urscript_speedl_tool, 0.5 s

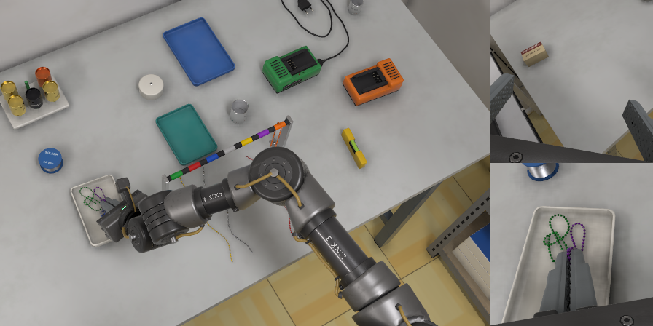R -149 1474 590, -50 68 53, 73 0 69, 2. L -413 1308 100, -6 52 85, 88 43 -21, 110. Camera 1511, 9 90 43, 99 -10 0

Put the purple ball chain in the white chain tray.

speedl(in_tool([-0.012, -0.001, 0.007, 0.00, 0.00, 0.00]), a=5) # right
rq_move(255) # right
speedl(in_tool([0.000, 0.000, 0.000, 0.00, 0.00, 0.00]), a=5) # left
rq_move(0) # left
